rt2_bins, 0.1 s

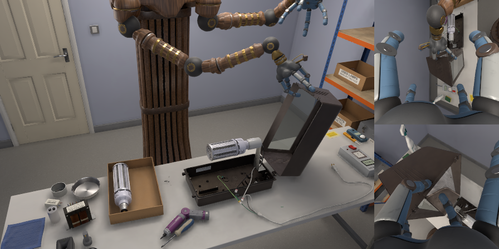R 728 520 517, 49 47 -73, 1 -84 -54, 34, tips 0 -32 183, 146 0 157, 0 22 179, -146 0 157. L 523 599 806, 51 -51 -69, -78 -61 -13, 195, tips 0 110 179, 110 0 179, 0 -110 179, -110 0 179. Camera 1811 -455 1197, -79 26 -55, 31 95 1

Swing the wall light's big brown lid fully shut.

0 129 115 131 131 128 128 229 128 129 128 128 128 128 128 128 128 128 128 128 129 128 128 128 128 128 0 128 128 128 128 128 128 128 128 128 128 128 128
